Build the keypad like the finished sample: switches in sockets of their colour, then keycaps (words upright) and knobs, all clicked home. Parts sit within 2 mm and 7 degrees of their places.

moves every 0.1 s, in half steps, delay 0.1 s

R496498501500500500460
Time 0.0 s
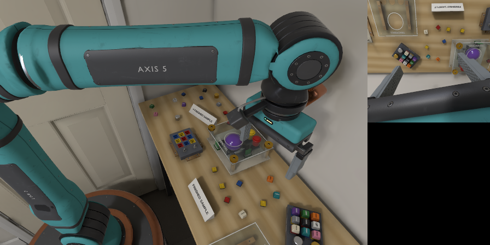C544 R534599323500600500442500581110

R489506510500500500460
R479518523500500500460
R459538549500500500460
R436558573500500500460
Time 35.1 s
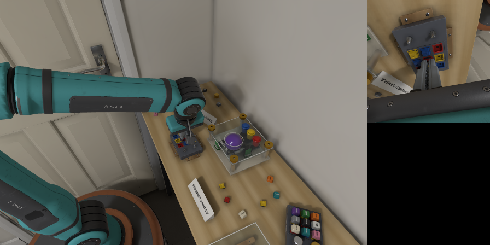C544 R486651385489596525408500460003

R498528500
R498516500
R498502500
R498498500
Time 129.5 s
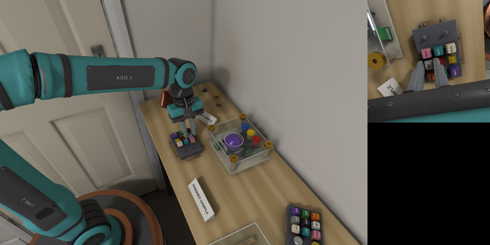C544 R492650386508598481408500461019

hold
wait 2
R498478500
R500462502
R509460517
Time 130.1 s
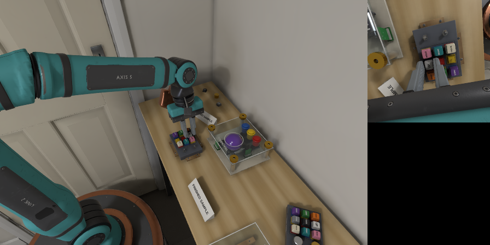C544 R492649386508598481408500461019

R522474535502498500515
R542484564507494503500
R556484588511490504500
R567486605513488506500
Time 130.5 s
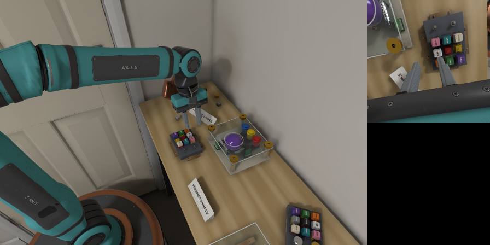C544 R497644394507598484409500459034

R569490609513488506500
R569500609515488506500
R569508609515488506500
R567522607513488506500
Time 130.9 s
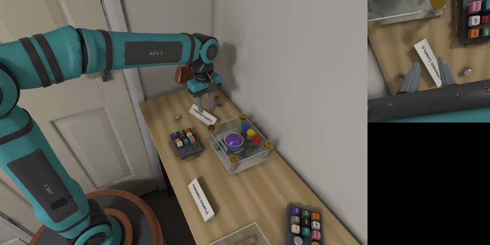C544 R509643414504600492412500452034

R564530601513490506500
R551534581511492504500
R535526557509494503500
R517514530
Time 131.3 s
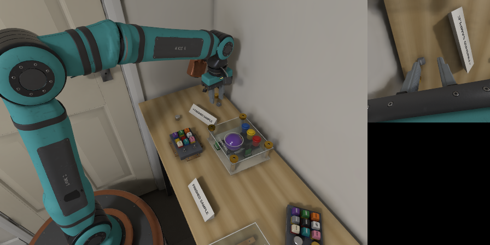C544 R520649431500600499415500447034

hold
hold
hold
hold
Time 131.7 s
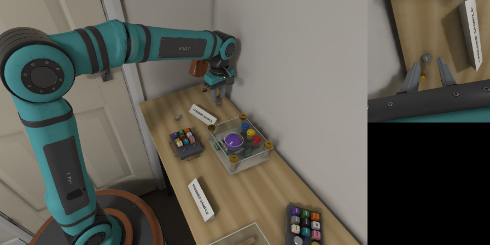C544 R522650434500600500416500446034

R500518498
R500538498
R500544498
R500534500500498500500
